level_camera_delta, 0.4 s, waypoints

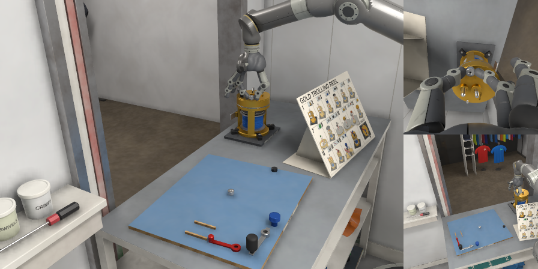R 179 516 1508, 1 100 0, -86 0 52, 17, tips 0 -22 176, 30 95 176, 0 18 178, -30 100 174. Base. Camera 1522, -2 41 91, 100 4 0

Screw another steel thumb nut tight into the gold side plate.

R499499499499469500508t500496500i500502500m500503500r500500500 B500500500
